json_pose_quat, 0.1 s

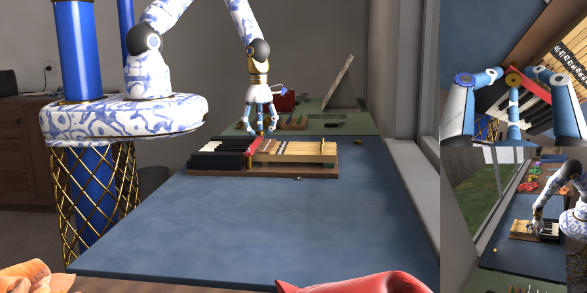R 385 114 852, 0 1 -100, 15 -99 -1, 40, tips 0 -28 147, 24 14 146, -25 14 147. Base. Camera 603 -1296 1137, -24 94 -23, 97 23 -5
{"arm": {"position": [0.385, 0.114, 0.852], "rotation": [0.005, -0.997, -0.077, 0.000], "gripper": 0.040, "thumb": [0.000, -0.028, 0.147], "index": [0.024, 0.014, 0.146], "middle": [-0.025, 0.014, 0.147]}, "base": [0.000, 0.000, 0.000]}

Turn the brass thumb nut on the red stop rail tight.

{"arm": {"position": [0.385, 0.113, 0.852], "rotation": [0.005, -0.945, -0.328, 0.001], "index": [0.025, 0.014, 0.146]}}
